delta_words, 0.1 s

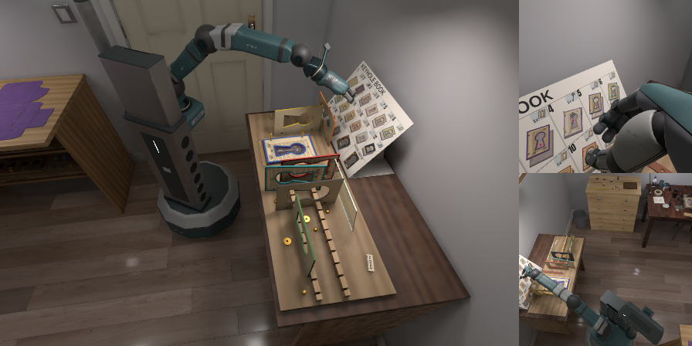R 320 564 832, 59 75 30, 48 -2 -88, 19, tips 15 30 125, 24 64 125, 7 64 125. Base. Camera 811, -1 77 63, 100 2 0

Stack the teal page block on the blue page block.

R right 0 tipaway 0 close 1t500501500i500499500 B500500431
